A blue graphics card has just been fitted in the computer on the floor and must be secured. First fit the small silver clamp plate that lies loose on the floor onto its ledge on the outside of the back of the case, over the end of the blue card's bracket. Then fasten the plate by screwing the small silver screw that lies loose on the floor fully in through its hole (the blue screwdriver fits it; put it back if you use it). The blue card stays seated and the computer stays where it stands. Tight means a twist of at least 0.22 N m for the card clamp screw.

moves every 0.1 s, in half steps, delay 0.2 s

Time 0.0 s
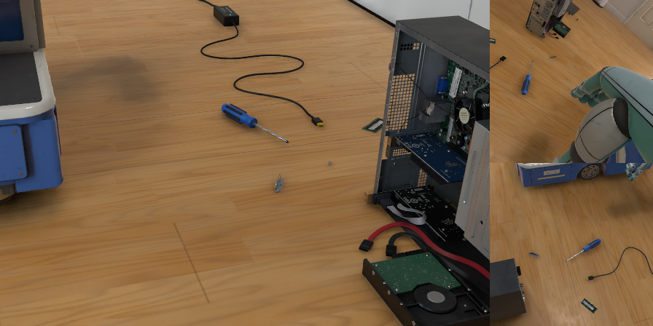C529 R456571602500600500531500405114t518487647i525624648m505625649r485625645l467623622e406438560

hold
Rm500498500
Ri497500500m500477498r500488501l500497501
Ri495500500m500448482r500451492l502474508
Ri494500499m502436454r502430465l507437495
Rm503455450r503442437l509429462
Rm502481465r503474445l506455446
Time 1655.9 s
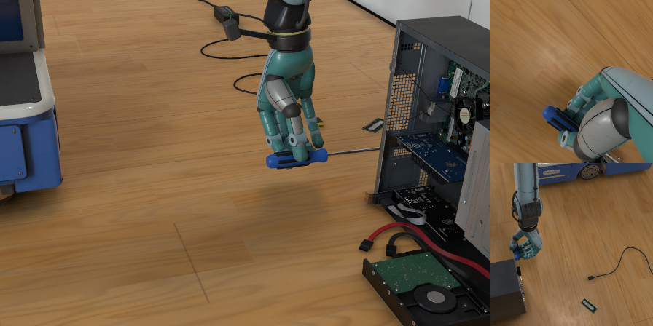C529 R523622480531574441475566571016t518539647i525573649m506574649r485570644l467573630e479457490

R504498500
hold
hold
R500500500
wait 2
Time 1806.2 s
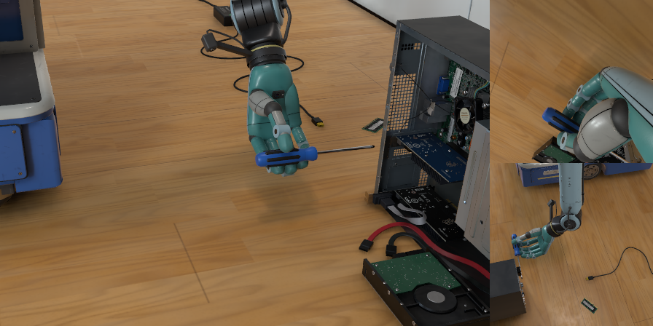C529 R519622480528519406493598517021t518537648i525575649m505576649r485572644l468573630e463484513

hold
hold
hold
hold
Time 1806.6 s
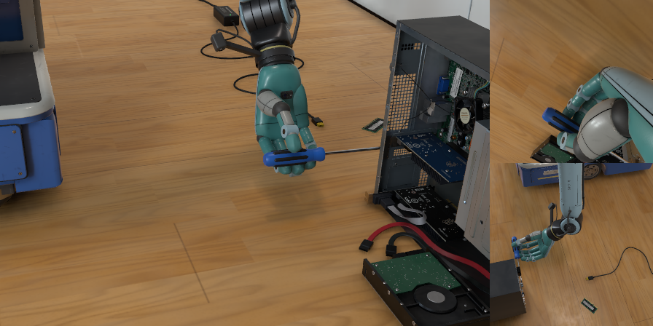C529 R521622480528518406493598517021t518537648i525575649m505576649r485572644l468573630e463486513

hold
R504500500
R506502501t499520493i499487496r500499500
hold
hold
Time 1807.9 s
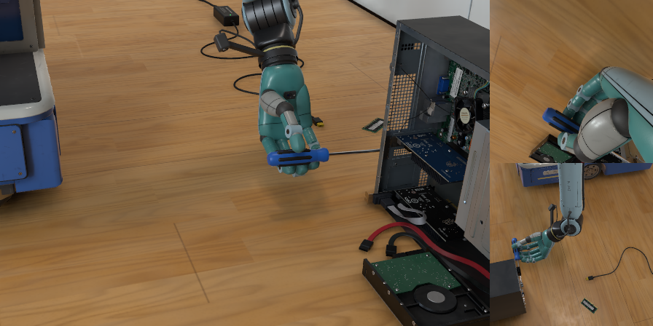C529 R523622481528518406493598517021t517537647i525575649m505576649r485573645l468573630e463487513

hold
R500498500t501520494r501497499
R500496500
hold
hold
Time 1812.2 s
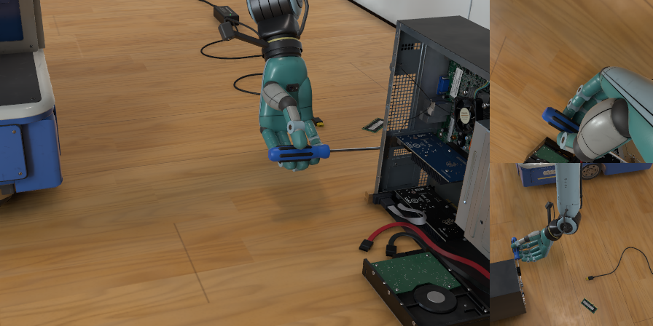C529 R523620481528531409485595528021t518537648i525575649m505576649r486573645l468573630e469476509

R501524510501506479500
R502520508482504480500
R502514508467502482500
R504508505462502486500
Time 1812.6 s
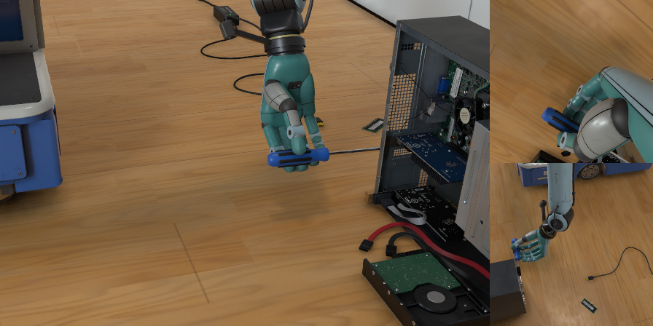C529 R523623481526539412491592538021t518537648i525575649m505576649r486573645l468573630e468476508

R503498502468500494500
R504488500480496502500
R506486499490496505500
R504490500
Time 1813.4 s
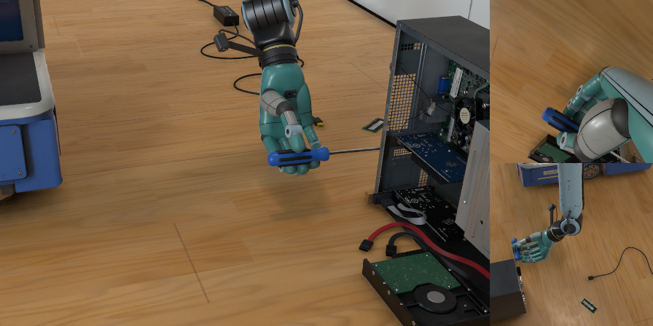C529 R523622481528519406494598518021t518537648i525575649m505576649r486573645l468573630e463486513

R503490514501510503500t499519494m501494498r499498499
R503488514510510506500
R505488508525508509500
R506488501536504510500
R505488496541500509500
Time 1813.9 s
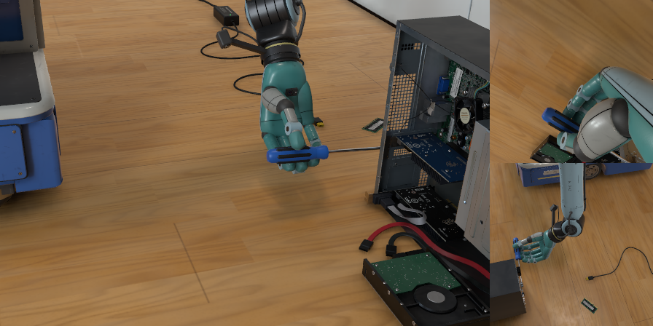C529 R523621483524521405493598520021t518537648i525575649m506576649r485573645l468573630e464484513

R508494484533490504500
R507502474519482495500
R506508475499482490500
R506510487480488487500
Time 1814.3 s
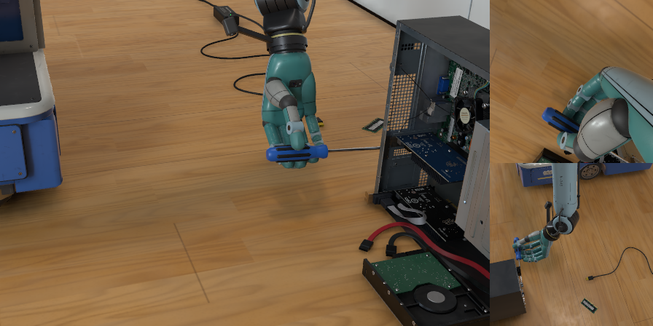C529 R523621482524540411488592538021t518537648i525575649m506576649r485573644l468573630e469473507

R504510498467494485500
R505508503462498486500
R504502509469504490500
R502496515479508496500
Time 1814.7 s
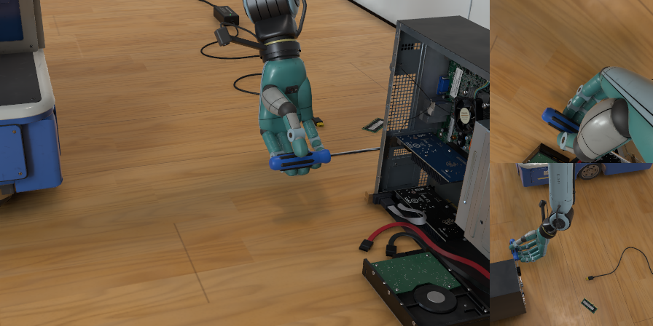C529 R523623479532530410491595529021t518537648i525575649m506576649r485573644l468573630e465480510

R501492517491508499500
hold
hold
hold
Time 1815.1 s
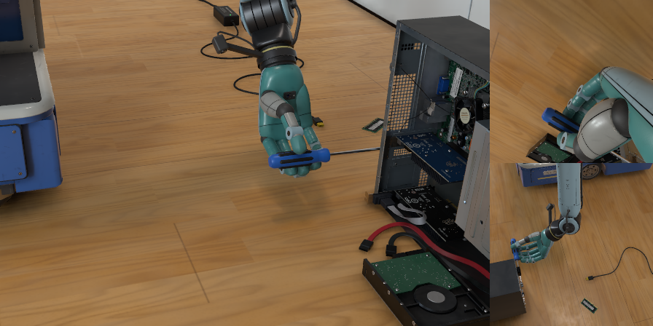C529 R523622481529519406494598518021t518537648i525575649m506576649r485573644l468573630e463486512

hold
R506492501497502505500
R506486501498502511500
R506482501510502514500
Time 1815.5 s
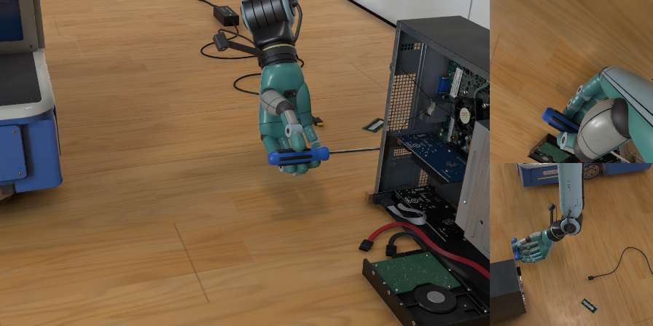C529 R523622481529519406494598518021t518537648i525575649m506576649r485573644l468573630e463486513

R506484499525502513500
R506484499535502512500
R507488497539502510500
R505504496534500498500
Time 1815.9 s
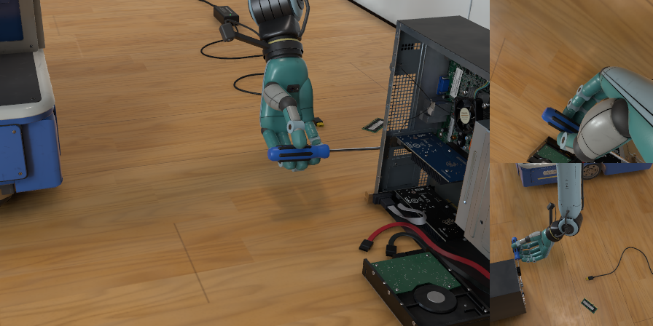C529 R523620481526529408487596526021t518537648i525575649m506576649r485573644l468573630e466480511

R505520496524500484500
R504526498504500479500
R503522502482500480500
R504514505468500483500
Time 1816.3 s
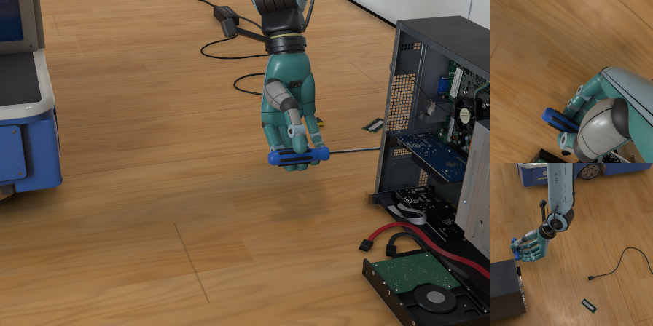C529 R523623480527540412490592539021t518537648i525575649m506576649r485573644l468573630e468474507

R503508507462500486500
R504496505468500494500
R503488507477500502500
R504484505
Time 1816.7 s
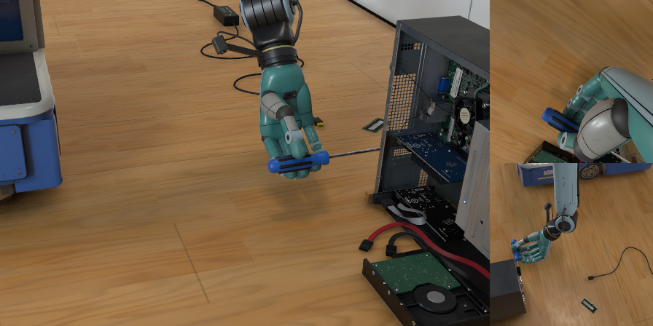C529 R523624481529523407497597523021t518537648i525575649m506576649r485573644l468573630e463485511

R504488505495500504500
hold
hold
hold
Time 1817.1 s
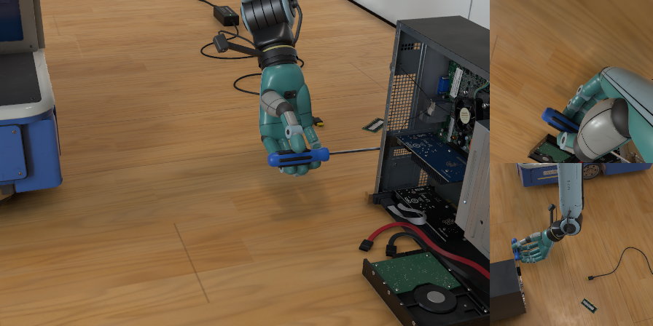C529 R523622481528519406494598518021t518537648i525575649m506576649r485573644l468573630e462487512

R503504502501502494500
R504510505504504490500
R502508504516504493500
R503500502528502501500
R504492500538500507500
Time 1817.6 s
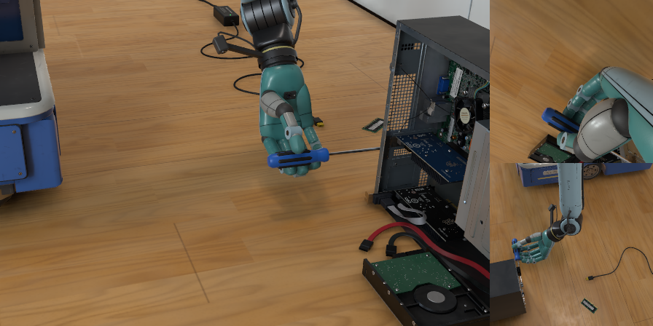C529 R523623481527520406497598520021t518537648i525575649m506576649r485573644l468573630e462487512

R505486496540498511500
R505476491529496518500
R507468488511492523500
R506474490491492515500
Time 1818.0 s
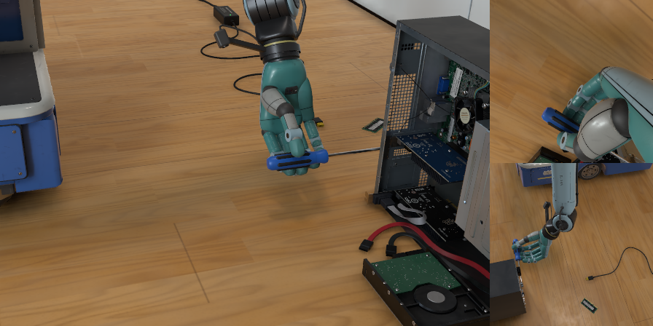C529 R523623481527538412492592538021t518537648i525575649m506576649r485573644l468573630e467475508

R506486494474494505500
R503500499464496494500
R502506504461498488500
R503510507470502484500
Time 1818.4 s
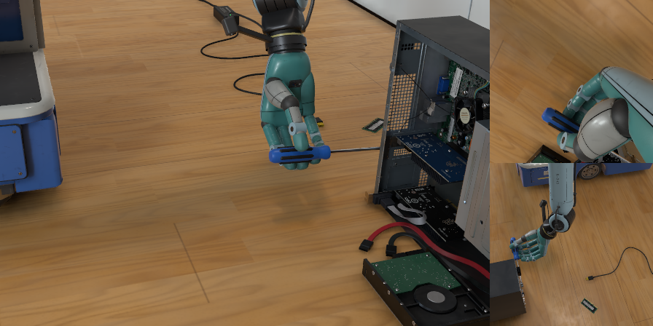C529 R523620480528533410485594530021t518537648i525575649m506576649r485573644l468573630e468477509

R501514510484504483500
R502510508494504487500
hold
hold
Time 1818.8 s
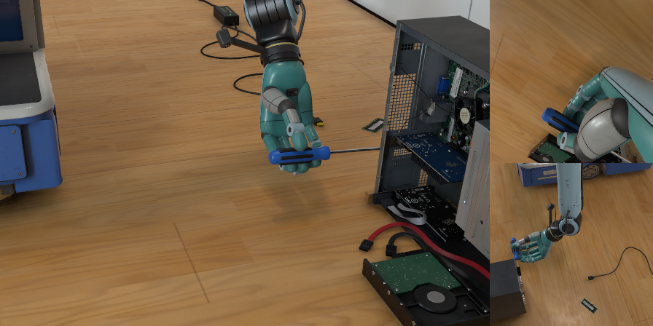C529 R523622480528520406493598518021t518537648i525575649m506576649r485573644l468573630e463486512

R503500502
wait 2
R503490502498500503500
R504484505499502509500
R504482505510502514500
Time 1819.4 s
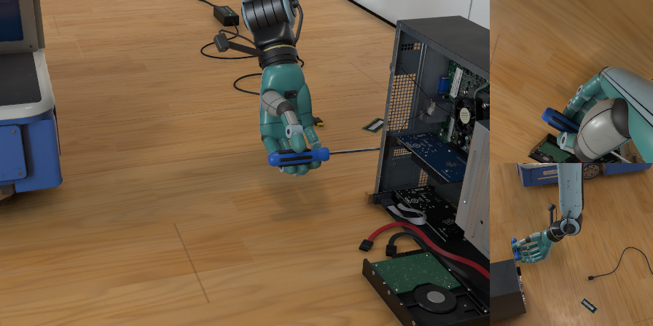C529 R523622481528519406494598518021t518537648i525575649m506576649r485573644l468573630e463486512

R505484503524502515500
R504486500535502515500
R505488496539502512500
R506496487533496504500
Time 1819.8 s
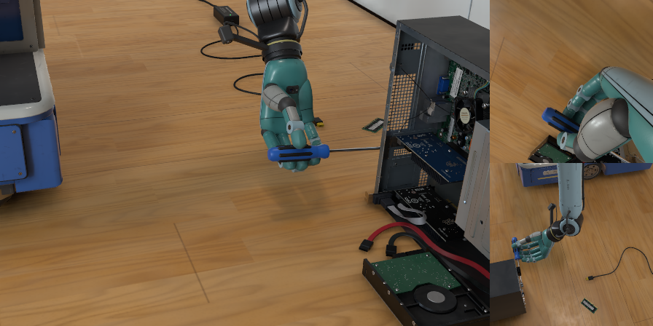C529 R523620481526526407488596524021t518537648i525575649m506576649r485573644l468573630e466480511

R506504483519490495500
R505510484499488490500
R504510493480492487500
R503510499467496485500
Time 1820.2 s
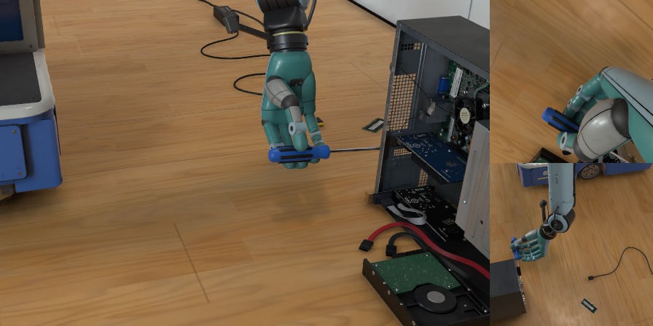C529 R523620480527540412484591537021t518537648i525575649m506576649r485573644l468573630e470473507

R502508504463498484500
R501506510471504487500
R501504517482510491500
R501500517
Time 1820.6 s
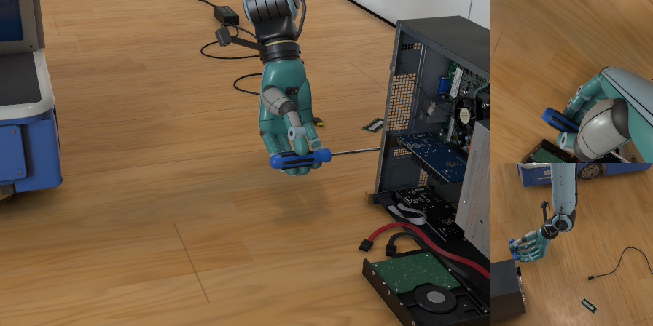C529 R524622479532525409490597523021t518537648i525575649m506576649r485573644l468573630e464483510

Rm499493498r501498500
hold
hold
hold
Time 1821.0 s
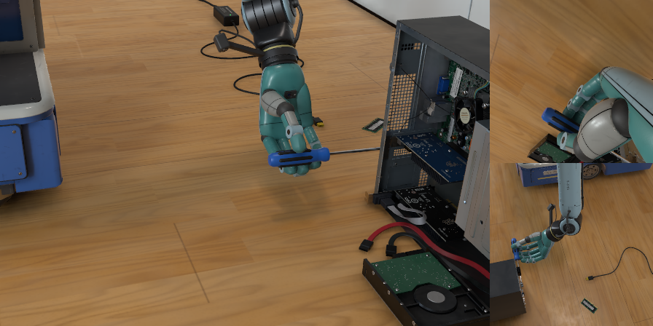C529 R523622481528519406494598518021t518537648i525575649m505576649r485573645l468573630e462486512

R504498493498494499500
R506496487502490501500
R507494485511490505500
R506490490525494509500
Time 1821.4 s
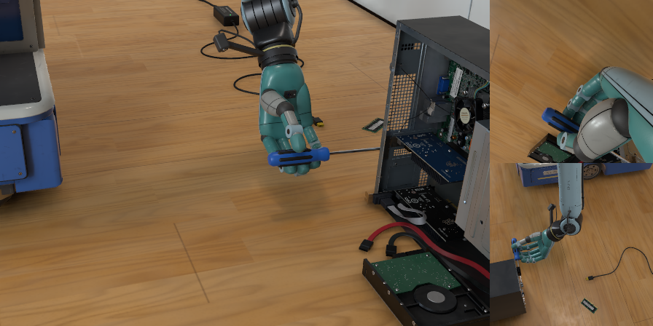C529 R523622480530519407493598518021t518537648i525575649m505576649r485573645l468573630e462486512

R506488494535498512500
R505488496539500512500
R504498505533504504500
R501508510523510493500
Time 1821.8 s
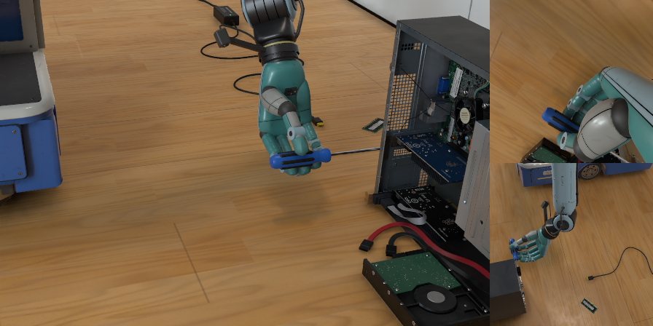C529 R524622479532534411487594531021t518537648i525575649m505576649r485573645l468573630e467476508

R502514513501510487500
R503514511482508484500
R503512507467504485500
R503508507462502486500
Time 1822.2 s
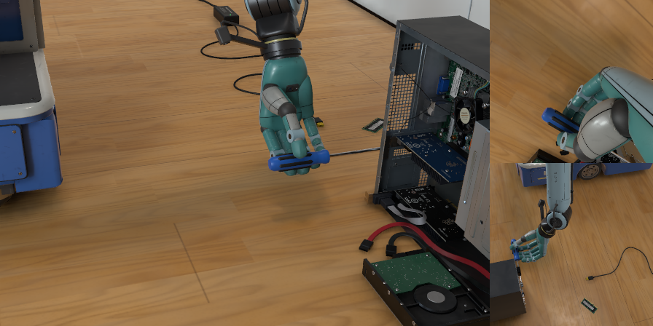C529 R523623480529537412492593537021t518537648i525575649m505576649r485573645l468573630e467476507

R504496505468502494500
R503486507477502502500
hold
R502488504494500506500
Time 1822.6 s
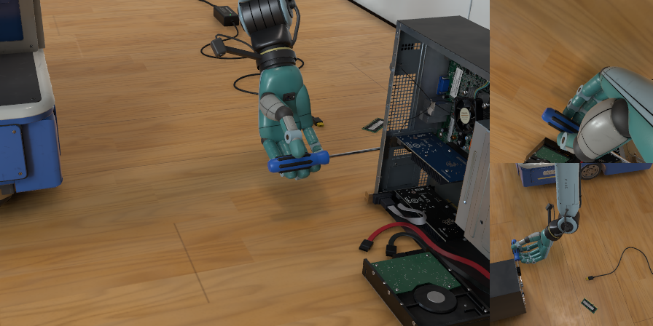C529 R523623480529521406497598521021t518537648i525575649m505576649r485573645l468573630e462486512

R503494502
hold
hold
hold
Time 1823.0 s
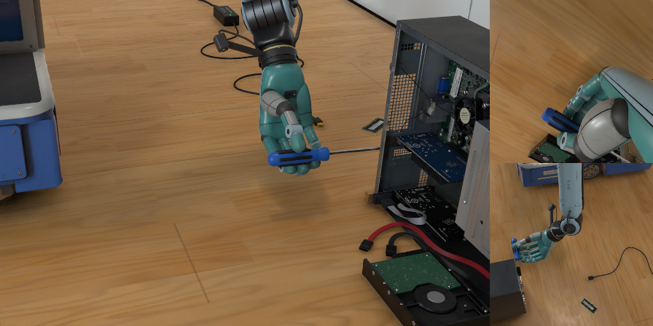C529 R523622481528519406494598518021t518537648i525575649m505576649r485573645l468573630e462487512

R504504505501502494500
R502510508505506489500
R502508508514504492500
R504500505526502500500
R504492500536500506500
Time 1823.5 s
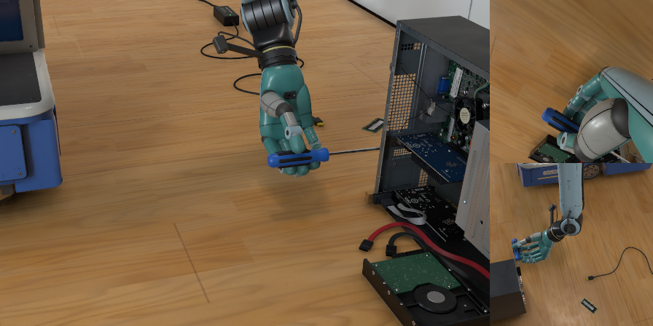C529 R523623481527519406497598519021t518537648i525575649m505576649r485573645l468573630e462487512

R504490498540500511500
R505488496542500512500
R505488496542500512500
R506488494543500510500
